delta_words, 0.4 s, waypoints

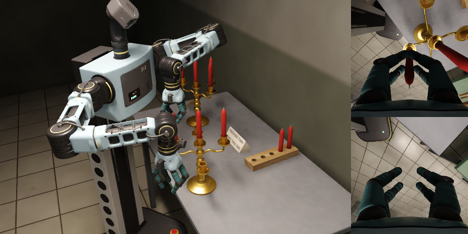R -68 767 907, 0 100 0, 83 1 -56, 28, tips 19 -22 131, 19 22 131, -19 22 131, -19 -22 131. L -52 724 1263, 0 100 -1, 96 0 -28, 0, tips 19 5 130, 19 -9 130, -19 -17 131, -19 17 131. Base. Camera 1828, -3 50 87, 100 7 0

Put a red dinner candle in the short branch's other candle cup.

R right 0 close 1t500500500i500500500m500500500r500500500 L right 0 open 35t500521501i500483501m500492500r500508500 B500500500
